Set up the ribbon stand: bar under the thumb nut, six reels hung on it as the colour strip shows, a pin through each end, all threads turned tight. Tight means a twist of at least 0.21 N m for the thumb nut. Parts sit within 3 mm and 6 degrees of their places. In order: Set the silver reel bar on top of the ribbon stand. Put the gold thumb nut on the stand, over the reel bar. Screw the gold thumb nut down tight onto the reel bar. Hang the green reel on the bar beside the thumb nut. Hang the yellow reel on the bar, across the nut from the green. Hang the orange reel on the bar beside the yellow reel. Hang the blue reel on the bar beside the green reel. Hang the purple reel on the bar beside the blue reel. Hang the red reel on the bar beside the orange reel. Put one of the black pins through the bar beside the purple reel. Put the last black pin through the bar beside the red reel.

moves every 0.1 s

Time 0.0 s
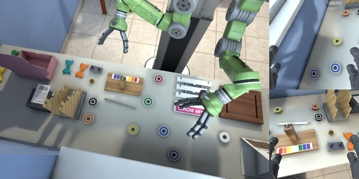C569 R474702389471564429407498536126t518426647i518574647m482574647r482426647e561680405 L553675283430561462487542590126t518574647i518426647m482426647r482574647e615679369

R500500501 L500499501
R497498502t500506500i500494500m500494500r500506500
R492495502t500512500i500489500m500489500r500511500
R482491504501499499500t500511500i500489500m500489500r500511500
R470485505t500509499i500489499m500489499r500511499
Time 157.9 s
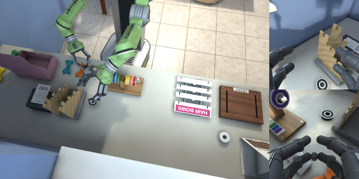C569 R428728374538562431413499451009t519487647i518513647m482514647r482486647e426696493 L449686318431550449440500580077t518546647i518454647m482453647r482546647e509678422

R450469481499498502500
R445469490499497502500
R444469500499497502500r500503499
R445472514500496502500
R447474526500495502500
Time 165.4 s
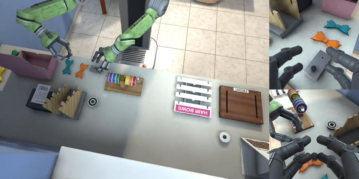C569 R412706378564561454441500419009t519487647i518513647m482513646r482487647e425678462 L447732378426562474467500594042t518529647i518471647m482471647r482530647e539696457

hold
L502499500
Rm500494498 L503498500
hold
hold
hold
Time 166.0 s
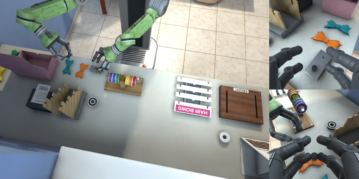C569 R412706378564561454441500419009t519487647i518513647m482513647r482487647e425678462 L447732378426562474467500594042t518529647i518471647m482471647r482530647e539696457

L500502501t500494500i500505500m500505500r500494500
L499506500500501500500t500489500i500511500m500511500r500489500
L498511500t500488500i500512500m500512500r500488500
L497515500t500489500i500512500m500512500r500488500
Rr500505498 L498517501500500501500t500497499i500504499m500504499r500495499
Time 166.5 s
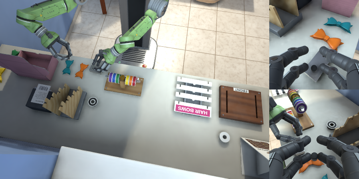C569 R412706378564561454441500419009t519487647i518513647m482513647r482487647e425678462 L446738378426562475468500595016t518515647i518483647m482483647r482517647e539697456

L499515500t500493498i500509497m500509497r500490497
L500510500t500498500i500503500m500503500r500497500
L501507501t500497499i500504499m500504499r500496499
Lt500495498i500507498m500508497r500492497
Lt500492496i500512495m500513494r500487494
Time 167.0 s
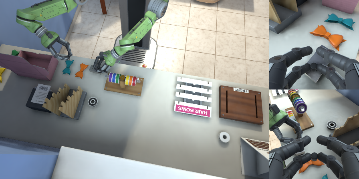C569 R412706378564561454441500419009t519487647i518513647m482513647r482487647e425678462 L445742378425561475468500595003t518509644i518491644m482487645r482513645e538698456

Li500510496
hold
Lt500504502i500495502m500503500r500497500
Rr500504499 Li500494502m500502500r500498500
Lt500504502i500495502m500502500
Lt500498499i500503499m500508497r500492497
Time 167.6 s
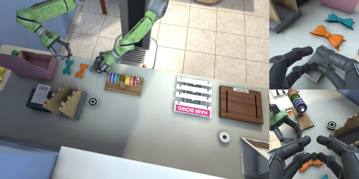C569 R412706378564561454441500419009t519487647i518513647m482513647r482487647e425678462 L445742378425561475468500595005t518511645i518490645m482487646r482513646e538698456

Lt500494497i500509496m500513494r500487494
Rr500505498 Lm500512495
Lt500498499i500503498m500510496r500490496
R502499501 L501497501t500504502i500495502m500502499r500498499
L501495501m500502500
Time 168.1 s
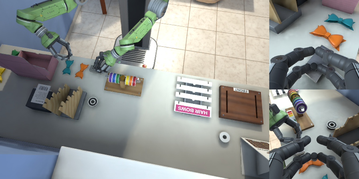C569 R412706378564561454441500419009t519487647i518513647m482513647r482487647e425678462 L445741378425561475468500595001t518509644i518493643m482487645r482513645e538698456

R502499500 L501491500t500503501m500503499r500497499
L501488501t500499500i500501500m500506498r500494498
L503483503501501500500i500501499m500506498r500495498
R504499500500499500500 L507478505501503499500m500505498
R511498496500497501500 L513471505501506499500
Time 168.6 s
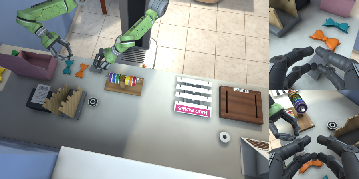C569 R413706377564561454441500419009t519487647i518513647m482513647r482487647e425678462 L447734379425562476469499595002t518509645i518492644m482487646r482513645e539696456

R520497488500494501500 L521466504501508499500t500501500i500499501r500496499
R529496479500490501500 L529461500501510499500
R538497472500487501500m500495497 L536460495502512498500m500504499
R545497468500485501500 L541460487502512498500
R551498468500484501500r500506498 L544463480501511499500
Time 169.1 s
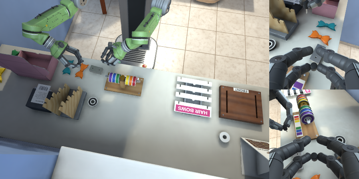C569 R431705364572563469461500408009t519487647i518513647m482513646r482487647e427675450 L464714376424564492488498599004t518510645i518491645m482487646r482513646e541690452

R556500474499485500500m500495498 L546466475501510500500
R557502482499487500500 L548469473501510500500
R553502490499490499500m500495499 L550472471501509500500
R544500495499493499500 L551476470500509500500
R530500499499495499500 L551482470500509500500
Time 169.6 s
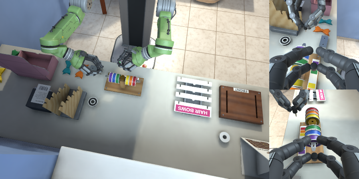C569 R457706357577562483479499402009t519487647i518513647m482513646r482487647e434672440 L489700361423564506505497600004t518510645i518491645m482487646r482513646e545678435

R517499500 L550489471499508501500e516479461
R507499501 L548498471499508502500e518483463
R502499501500500500500 L544508474499507502500e518486465
Re499498498 L536514478499506501500e515491469
L526516484499504501500
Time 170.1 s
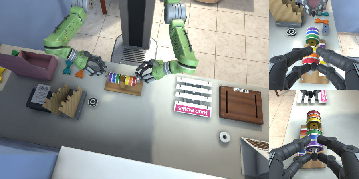C569 R460706356577562484481499402009t519487647i518513647m482513646r482487647e436673440 L511702348422561515518498598004t518510645i518491645m482487646r482513646e554670417

L515513490499502500500
L507509496499501500500
L503504500
Rm500495499
hold
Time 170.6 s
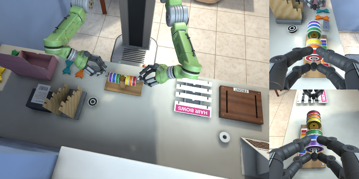C569 R460706356577562484481499402009t519487647i518513647m482513647r482487647e436673440 L514706345422561516520499598004t518510645i518491645m482487646r482513646e556670413

L499499501
hold
Rm500494498
hold
R502501501 L498500502
R506503501 L496501502499500500500
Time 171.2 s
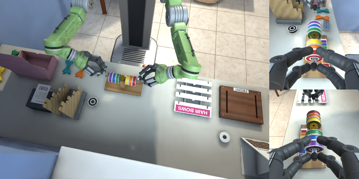C569 R461706356577562484481499402009t519487647i518513647m482513647r482487647e436673440 L513706345422561516520499598004t518510645i518491645m482487646r482513646e556670413

R511506500 L491504504
R515509498 L486506505499500500500
R514511498 L485508505
R510510499 L486508504499500500500
R505509500 L490508504
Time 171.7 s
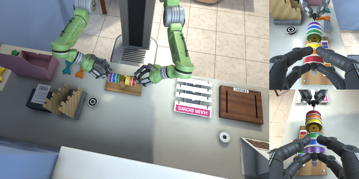C569 R466711355577562484481499402009t519487647i518513647m482513647r482487647e439675439 L507709347422561515520501598004t518510645i518491645m482487646r482513646e553674415

R502508501r500505498 L494507503
R501505501 L498506502
R500503502 L500505501
R500502502 L500504501
L500502501
